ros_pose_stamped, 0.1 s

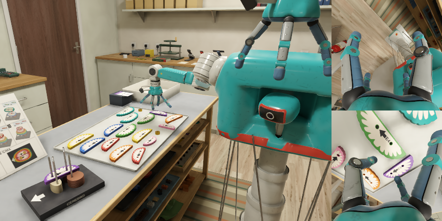R -289 -664 79, 0 0 -100, -99 -11 0, 58, tips 0 -36 123, 96 0 108, 0 35 123, -94 0 110. L 417 -19 477, 0 0 -100, 0 -100 0, 126, tips 0 73 123, 73 0 123, 0 -73 123, -73 0 123. Base. Camera 895 -16 550, -84 -41 -35, -44 90 1
right_pose: {position: {x: -0.2887, y: -0.6638, z: 0.0794}, orientation: {x: 0.744, y: -0.669, z: 0.001, w: 0.001}}
right_gripper: {position: 0.0578}
right_thumb: {thumb_x: 0.0000, thumb_y: -0.0358, thumb_z: 0.1228}
right_index: {index_x: 0.0964, index_y: 0.0000, index_z: 0.1083}
right_middle: {middle_x: 0.0000, middle_y: 0.0354, middle_z: 0.1232}
right_ring: {ring_x: -0.0941, ring_y: 0.0000, ring_z: 0.1104}
left_pose: {position: {x: 0.4174, y: -0.0188, z: 0.4774}, orientation: {x: 1.000, y: 0.000, z: 0.000, w: 0.002}}
left_gripper: {position: 0.1261}
left_thumb: {thumb_x: 0.0000, thumb_y: 0.0727, thumb_z: 0.1231}
left_index: {index_x: 0.0728, index_y: 0.0000, index_z: 0.1231}
left_middle: {middle_x: 0.0000, middle_y: -0.0728, middle_z: 0.1231}
left_ring: {ring_x: -0.0728, ring_y: 0.0000, ring_z: 0.1231}
base: {forward: 0.0000, left: 0.0000, turn_left: 0.000}

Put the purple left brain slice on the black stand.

right_pose: {position: {x: -0.3343, y: -0.6628, z: 0.0712}, orientation: {x: 0.726, y: -0.688, z: 0.001, w: 0.002}}
right_gripper: {position: 0.0577}
right_thumb: {thumb_x: 0.0000, thumb_y: -0.0360, thumb_z: 0.1228}
right_index: {index_x: 0.0969, index_y: 0.0000, index_z: 0.1087}
right_middle: {middle_x: 0.0000, middle_y: 0.0352, middle_z: 0.1232}
right_ring: {ring_x: -0.0973, ring_y: 0.0000, ring_z: 0.1073}
left_pose: {position: {x: 0.4177, y: -0.0186, z: 0.4772}, orientation: {x: 1.000, y: 0.000, z: 0.000, w: 0.002}}
base: {forward: 0.0001, left: 0.0000, turn_left: 0.000}
